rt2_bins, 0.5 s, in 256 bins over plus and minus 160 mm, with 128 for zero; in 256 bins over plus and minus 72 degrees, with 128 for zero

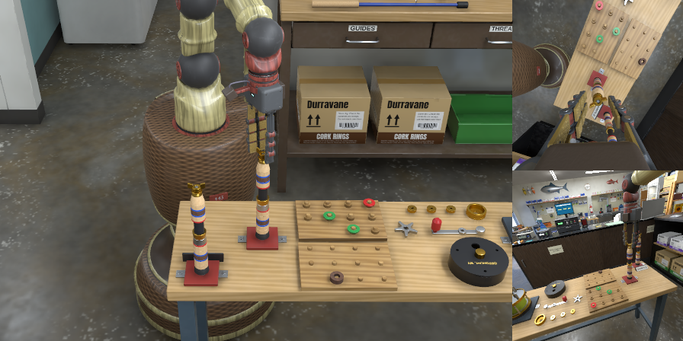R 600 -4 279, 1 0 -100, 99 13 1, 45. Base. Camera 1798 -462 1153, -76 28 -59, 34 94 0

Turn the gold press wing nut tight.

0 128 128 128 127 128 230 168 128 128 128
